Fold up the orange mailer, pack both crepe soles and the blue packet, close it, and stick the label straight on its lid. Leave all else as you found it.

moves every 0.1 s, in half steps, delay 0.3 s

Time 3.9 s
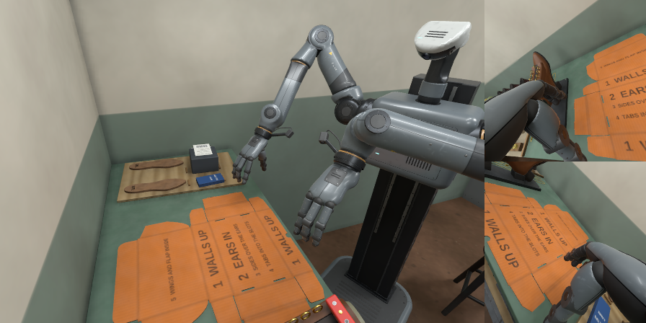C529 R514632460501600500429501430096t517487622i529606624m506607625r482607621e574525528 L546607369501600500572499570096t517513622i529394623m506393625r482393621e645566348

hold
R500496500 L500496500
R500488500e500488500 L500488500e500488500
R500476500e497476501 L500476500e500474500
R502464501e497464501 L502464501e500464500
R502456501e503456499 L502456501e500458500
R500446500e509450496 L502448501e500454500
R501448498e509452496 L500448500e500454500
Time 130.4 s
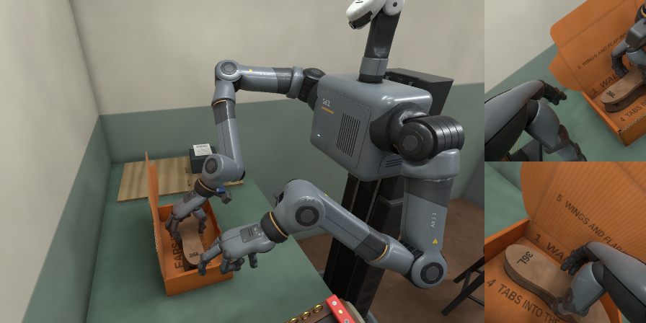C529 R464649399501600501406501466053t516511624i526578625m506581625r486543556e490551486 L496628356478597505595520524096t516513622i529395624m506393624r487460567e607631361

R500508500
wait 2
R500502500t501508500i500496500m500496500
Rt500499500i500499500m500499500
Ri500501500m500501500
Rt500499500i500502500m500502500
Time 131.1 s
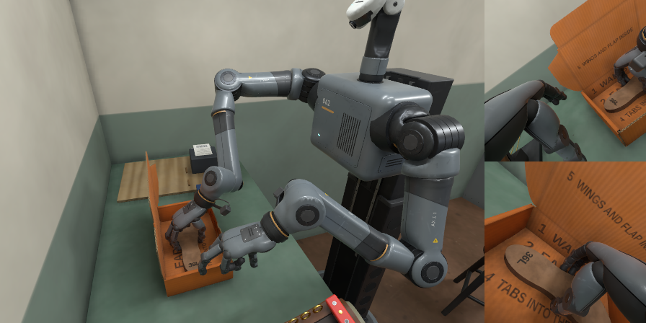C529 R464657399500600500406500466056t516508624i527579625m506582625r486543556e490558484 L496628356478597505595520524096t516513622i529395624m506393624r487460567e607631361

R500500500t500499500i500503500m500503500
Rt500498500i500503500m500503500
R500498500t500492500i501510500m500508500r500499504
R502490501t501490500i501513500m500510500r500498506
R505454503t501493500r500497507
R512416504t501498500r500499506e503442517
R516398504r500500504e506430523
R515402505r500501503e509436522
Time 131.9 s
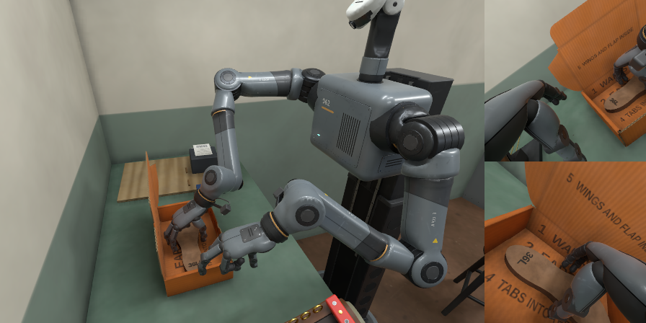C529 R464655399501600500406501466075t516500624i528591625m506591625r487541561e490558484 L496628356478597505595520524096t516513622i529395624m506393624r487460567e607631361

R509442504
R503482499r500500501
R500500500
hold
hold
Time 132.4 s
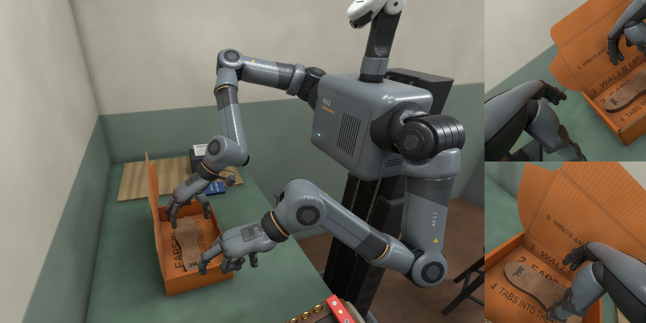C529 R467634400500600500406500466078t517499624i528594625m506594625r487541566e491543490 L496627356478597505595521524096t516513622i529395624m506393624r487460567e607631361

R500492500e501492498 L502490501e498494499
R500478500e501478498 L502476501e500480500
R500464500e501464498 L500464500e500464500
R500452500e500456500 L500454500e496458498
R502446501e501454503 L500448500e493458496
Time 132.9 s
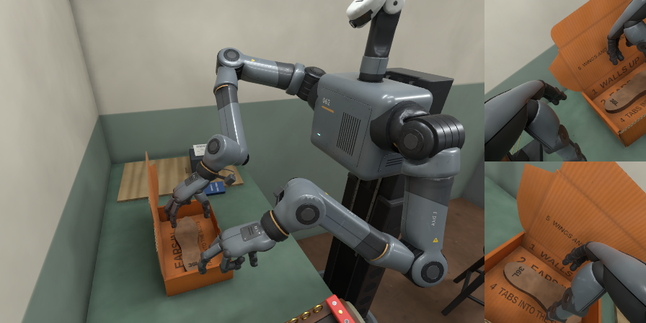C529 R467633400500600501406500466078t517499624i528594625m506594625r487540567e491542490 L496626356478597505595520524096t516513622i529395624m506393624r487460567e607630361

R502454501e500458500 L500452500e496460498
R500462500e499460497 L500460500e502460501
R500462500e499460497 L500462500e502460501
R500458500e500460500 L500460500e500460500
R500460500e500462500 L500460500e502460501
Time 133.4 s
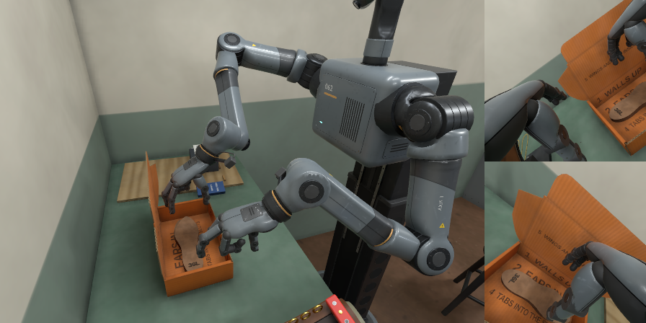C529 R467620400500600501406500466078t517499624i528594625m506594625r487540567e492530490 L496613356478597505595521524096t516513622i529395624m506393624r487460567e606619361

R500460500e499462497 L502460501e502458501
R500464500e499462497 L502464501e504458502
R500476500e498470495 L500476500e507464504
hold
hold
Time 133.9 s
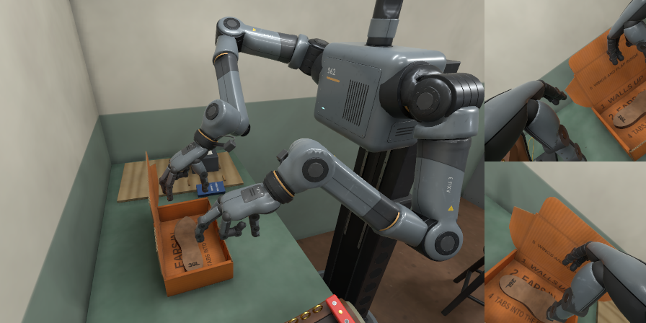C529 R467609400500600501406500466078t517499624i528594625m506594625r487540567e492519490 L496602356478597505595520524096t516513622i529395624m506393624r487460567e606608361

hold
hold
hold
R502498501e499506502
Re495536515
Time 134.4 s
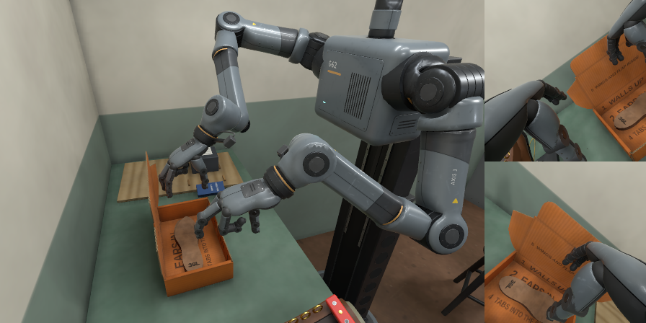C529 R467607400500600501406501466078t517499624i528594625m506594625r487540567e491516490 L496601356478597505595520524096t516513622i529395624m506393624r487460567e607604362

Re492570534
Re496582531
R498502504e499584529
Re505588525 Le498502499
R502500501502500501500e511590519
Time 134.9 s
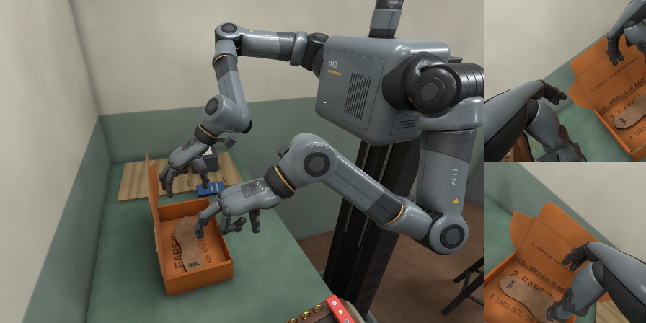C529 R467607400500600501406501466078t517499624i528594625m506594625r487540567e490523494 L496600356478597505595520524096t516513622i529395624m506393624r487460567e607603362

Re516588513
Re521590508
R500502500500500500500e526588502
Re532588498
R500502500e538588490
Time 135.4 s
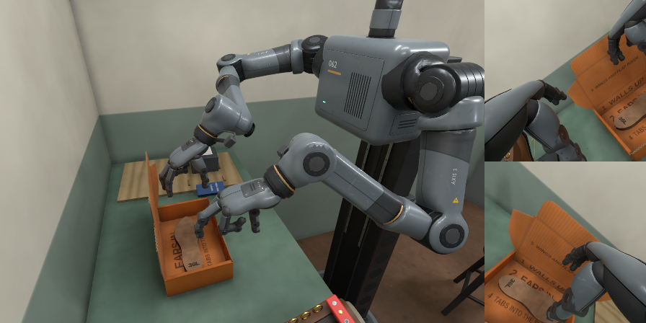C529 R467607400500600501406500466078t517499624i528594625m506594625r487540567e493552500 L496600356478597505595520524096t516513622i529395624m506393624r487460567e607604361

Re544586484
Re547582479
R502502501e552578472
Re551566470
hold
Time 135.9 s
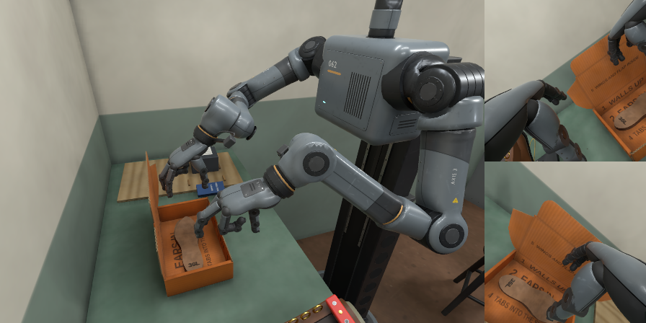C529 R467607400500600501406501466078t517499624i528594625m506594625r487540567e504576497 L496600356478597505595520524096t516513622i529395624m506393624r487460567e607604361

hold
hold
R503508526503484499500t500501500i500499500m500499500
R504516551504470496500t500502500i500501500
R505518561504464496500t500509501i500497501m500495500r500500498
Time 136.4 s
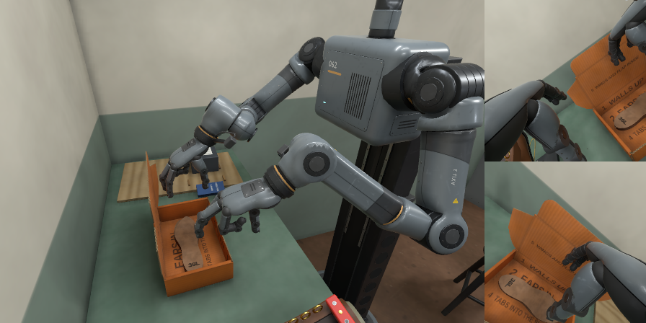C529 R467607400500600501406500467078t517499624i528594625m506594625r487540567e511584493 L496600356478597505595520524096t516513622i529395624m506393624r487460567e607604361

R505518561504464497500t500499500i500501500m500500499r500499500 L501498503
R506518559506464496500t500505500i500497500m500497500r500500499
R504518558506464496500t500497499i500502499m500502500r500500501
R504518558506464496500i500502499m500500501
R504518558504466496500i500500499m500502500
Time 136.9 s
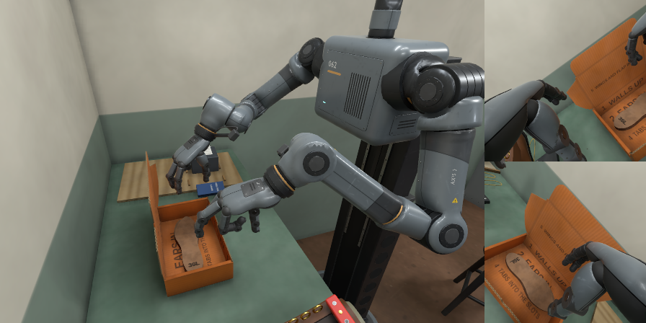C529 R468611414502600505419504441073t517503624i528593626m506591624r487540566e513583508 L496600356478597505595520524096t516513622i529395624m506393624r487460567e607604361

R504518558504466496500i500498500
R504518560506464496500
R504516558505464498500
R506518559504466496500
R504518558504466496500
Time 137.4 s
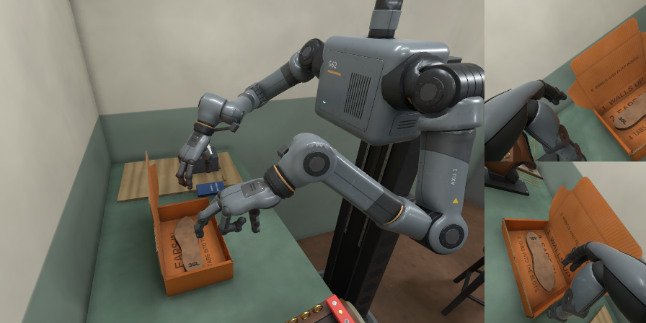C529 R469616430502599511444510418075t517502624i528593625m506593625r487540566e517577526 L496600356478597505595520524096t516513622i529395624m506393624r487460567e607604361

R504518558506464496500
R504518560506464496500
R504520560506464496500
R504518558506464496500
R507518557506466496500
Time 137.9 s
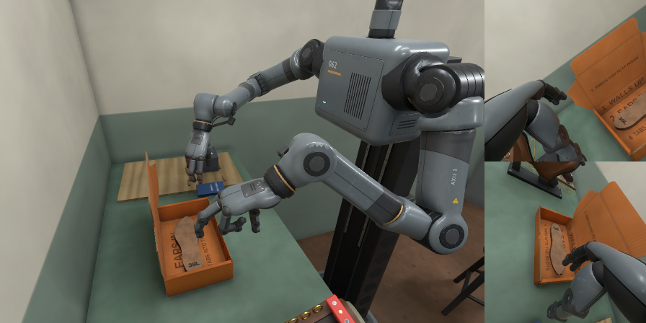C529 R471621447500599516475516404075t517502624i528592625m506593625r487540566e521568538 L496600356478597505595520524096t516513622i529395624m506393624r487460567e607604361

R506518559506466496500
R505518561504464496500
R504518558504464497500
R504518554505466498500
R504510533505480498500
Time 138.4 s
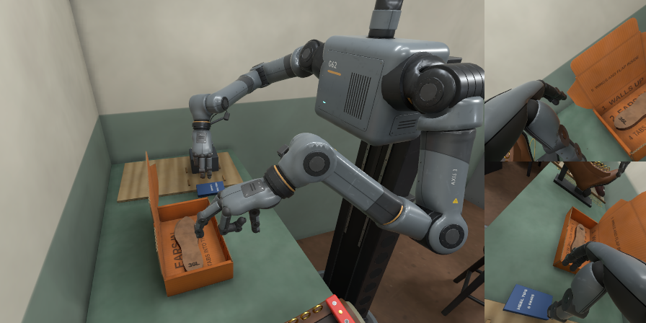C529 R472627463497598521508521403075t517502624i528592625m506593625r487540566e523560544 L496600356478597505595520524096t516513622i529395624m506393624r487460567e607604361

R501502512503494499500
hold
hold
R501540498
R503580499503500499500
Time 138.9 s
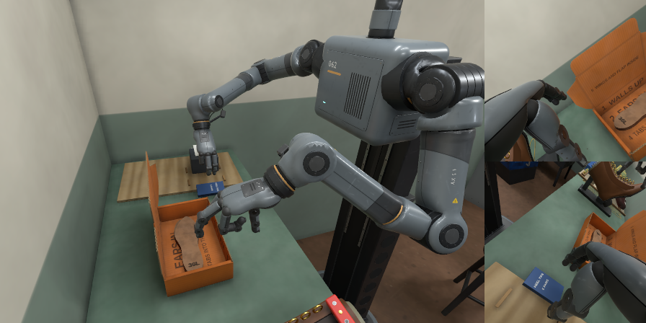C529 R472630473494597523528524407075t517502624i528592625m506593625r487540566e524557547 L496600356478597505595520524096t516513622i529395624m506393624r487460567e607604361

R502594501
R500590500502500501500
R503578499
R503562499
R502534501
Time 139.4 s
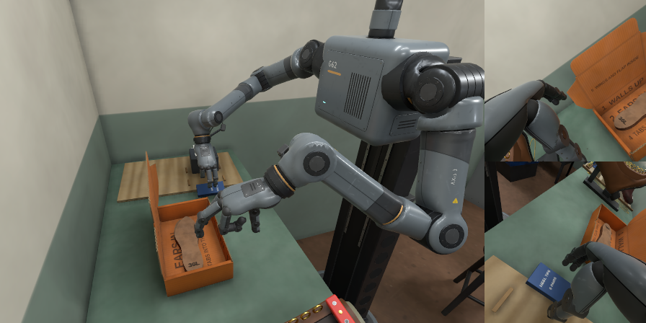C529 R473646473494597524528525407075t517502624i528592625m506593625r487540566e524564543 L496600356478597505595520524096t516513622i529395624m506393624r487460567e607604361

hold
hold
R499502502
Rt500503500i500498500m500497500
Rt500509500i499492500m500491500
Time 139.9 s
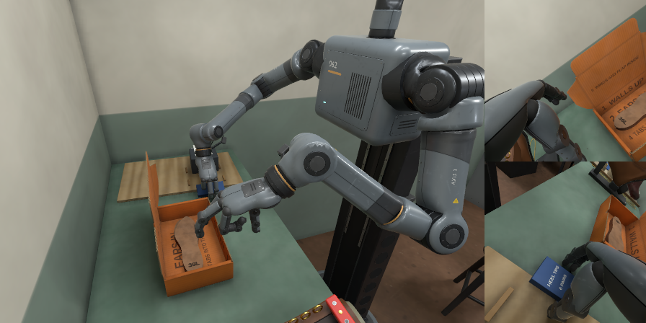C529 R473656472494597524528525407074t517502624i528592625m506592624r487540566e525571540 L496600356478597505595520524096t516513622i529395624m506393624r487460567e607604361

Rt500512500i499489500m500488500
Rt500512500i499489500m500488500
Rt500505500m500497500
Rt500503500i500499500m500499500
Rt500508499i500498499m500497499r500500497
Rt501514499i500496500m500494499
Ri500495500r500500497
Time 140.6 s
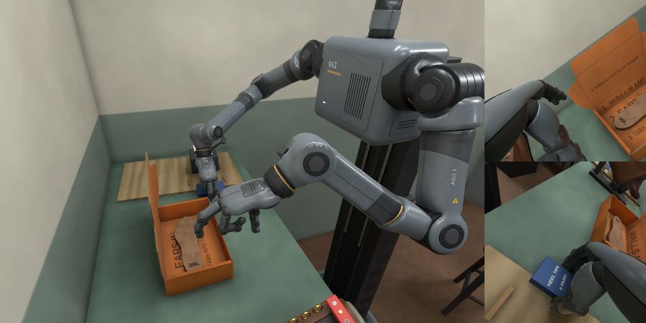C529 R473657473494597524528525407053t517512624i527581625m506582625r487540566e525571540 L496600356478597505595520524096t516513622i529395624m506393624r487460567e607604361

Rt501514499i499492500m500491499r500500497
Ri499491499m500490498r500500497
Rt500513498
R500498500t501514498r500500497
R500490500
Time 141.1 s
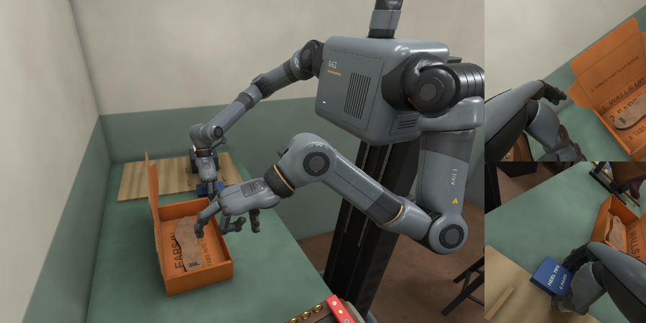C529 R473657473494597524528525407050t517515624i527581625m506581625r487540562e525571540 L496600356478597505595520524096t516513622i529395624m506393624r487460567e607604361

R501482498
R501476498t501515498m500492499r500501498
R500474500
R500482500
Rr500501499
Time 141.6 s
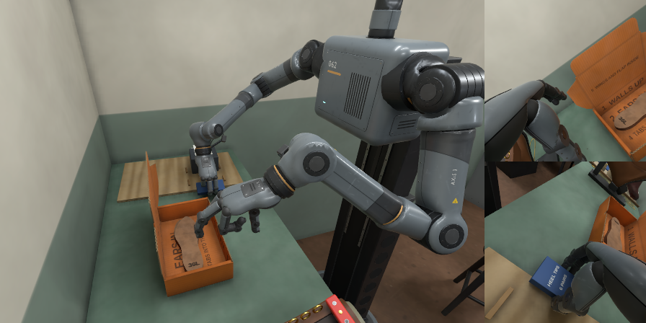C529 R473653472494597524528525407050t517514624i527580625m506580624r487541559e525569541 L496600356478597505595520524096t516513622i529395624m506393624r487460567e607604361

hold
hold
R500454500
R499410497499502502500
R497402483499510502500
R499418466497520501500
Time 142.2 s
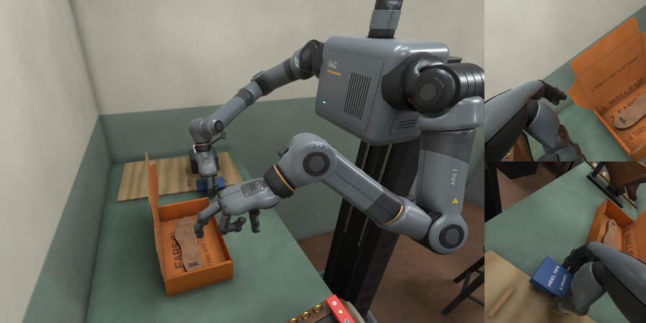C529 R473650473494597524528525407050t517514624i527580625m506580625r487542557e525568541 L496600356478597505595520524096t516513622i529395624m506393624r487460567e607604361

R496450451495530502500
R493482443495534502500
R495498439494536504500
R495502439494536504500
R496502440494536504500
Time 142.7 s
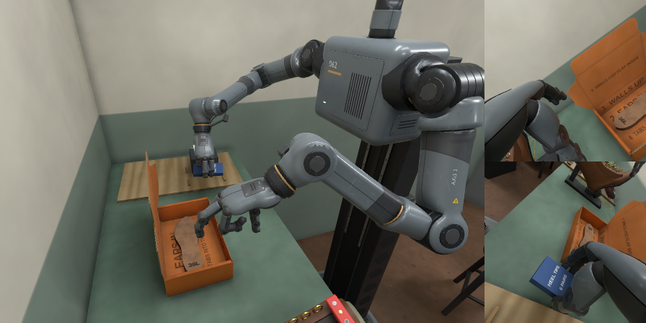C529 R472630463497597522507523403050t517514624i527580625m506580625r487542557e523562544 L496600356478597505595520524096t516513622i529395624m506393624r487460567e607604361

R496502440494538504500
R495504439493538505500
R495504439493536505500
R496504440494536504500
R496504440494536504500
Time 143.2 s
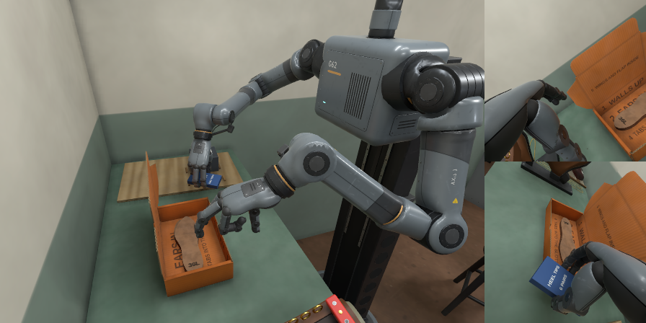C529 R471631446501599517472517406050t517514624i527580625m506580625r487542557e522572536 L496600356478597505595520524096t516513622i529395624m506393624r487460567e607604361

R496504440494536504500
R496502442494536504500
R496502440494536504500
R496504440496536504500
R496504440496536504500
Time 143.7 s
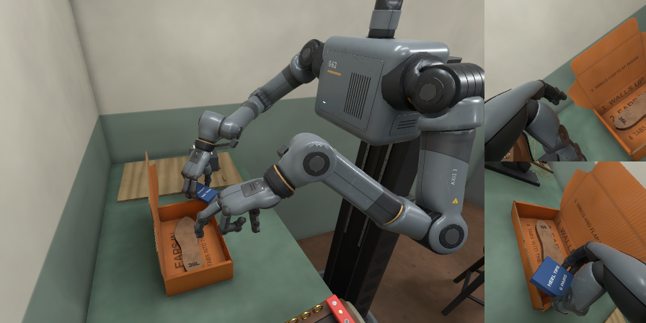C529 R469631429503599511441510420050t517514624i527580625m506580625r487542557e523584524 L496600356478597505595520524096t516513622i529395624m506393624r487460567e607604361

R496504440493536505500
R496502440493538505500
R496502440494538504500
R496502440494536504500
R496504445496532504500
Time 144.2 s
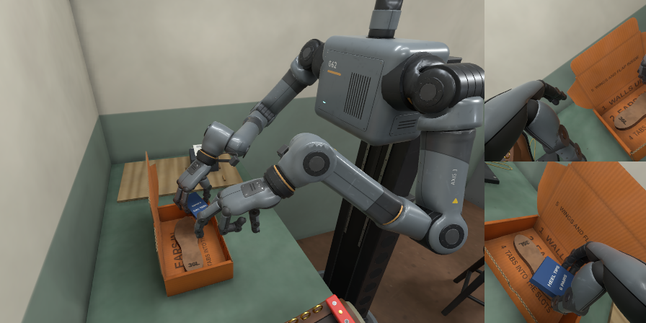C529 R468632412502600504416504446050t517514624i527580625m506580625r487542557e524593506 L496600356478597505595520524096t516513622i529395624m506393624r487460567e607604361

R499502466496520503500
R501500489
hold
hold
hold
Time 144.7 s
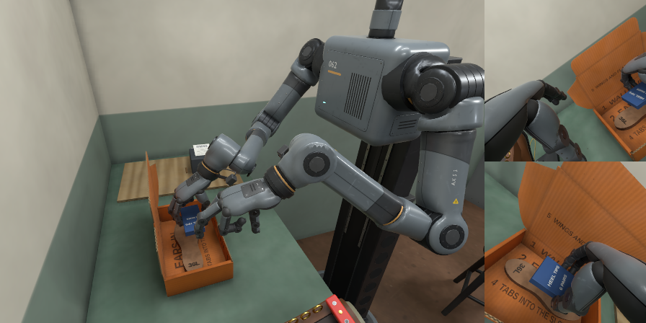C529 R468633400500600500406501466050t517514624i527580625m506580625r487542557e525596492 L496600355478597505595520524096t516513622i529395624m506393624r487460567e607604361

R488536496
R479570492e498498490
R483572494e498500490
R490556497
R496548500
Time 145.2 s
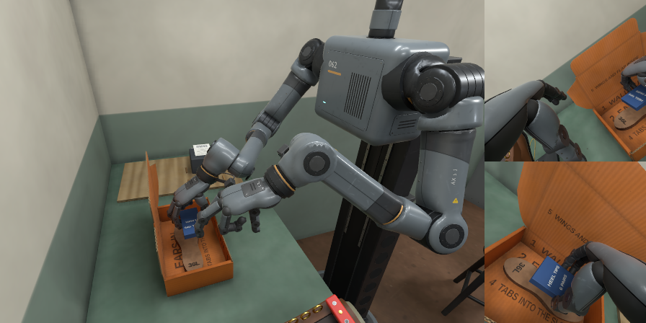C529 R465641400501600500406501466050t517514624i527580625m506580625r487542557e525596491 L496600356478597505595520524096t516513622i529395624m506393624r487460567e607604361

R500540500
R500524500
hold
hold
hold
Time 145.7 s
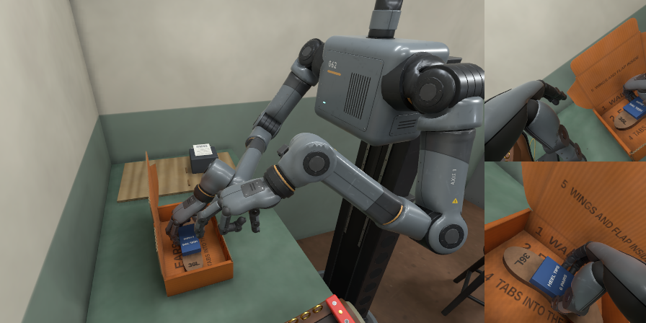C529 R464652399501600500406501466050t517514624i527580625m506580625r487542557e526597490 L496600356478597505595520524096t516513622i529395624m506393624r487460567e607604361

Rt502512499i500495500m500494499r500501500
R500498500t501504500i500498500m500498500r500501500
Rt500499500i500501500m500501500r500499500
R500496500t499499500i500501500m500501500r500499500
Rt499498500i500502500m500502500
Rt500498500i500502500m500502500
